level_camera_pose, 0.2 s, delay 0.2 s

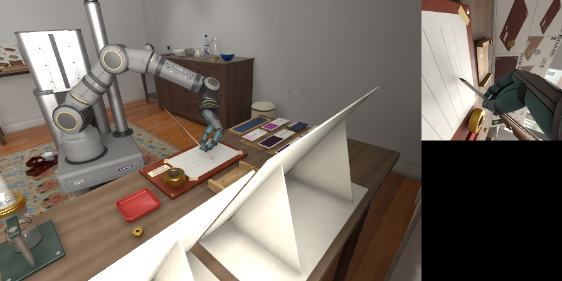R -36 334 616, -54 68 -50, 68 0 -73, 1, tips 12 33 104, 18 47 105, 4 47 105. Base. Camera 1144, -2 45 89, 100 5 0
R491583404446568450568500427001t500500500i500500500m500500500 B500500500

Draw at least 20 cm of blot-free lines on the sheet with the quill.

R483584397446568450568500427000t501504499i500498500m500499500
